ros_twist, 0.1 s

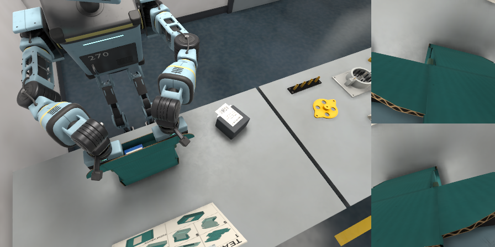R 671 -108 205, 11 -1 -99, -3 -100 1, 2. L 668 115 204, 12 0 -99, 4 -100 0, 2. Base. Camera 974 38 906, -46 19 -87, 38 92 0

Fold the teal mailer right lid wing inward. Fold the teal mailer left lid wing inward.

right_twist: {linear: {x: -0.052, y: 0.002, z: -0.013}, angular: {x: -0.02, y: -0.42, z: 0.03}}
right_gripper: {position: 0.001}
left_twist: {linear: {x: -0.054, y: 0.001, z: -0.007}, angular: {x: 0.03, y: -0.41, z: -0.03}}
left_gripper: {position: 0.000}
cmd_vel: {linear: {x: 0.000, y: 0.000}, angular: {z: 0.00}}
